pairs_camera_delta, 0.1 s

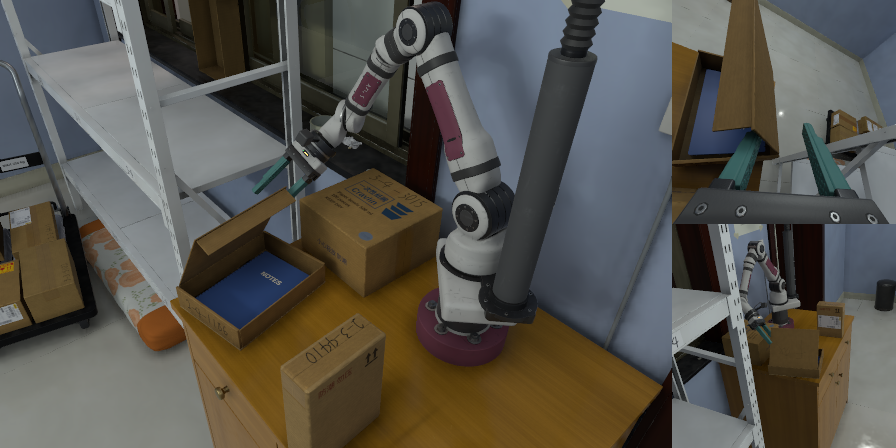R -146 -53 1090, -72 68 14, -60 -71 36, 50. Camera 768, 0 -81 -59

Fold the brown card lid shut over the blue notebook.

position x=+18 y=+15 z=-4 rotation rx=+7.0 ry=-4.6 rz=-3.9 grip=-1
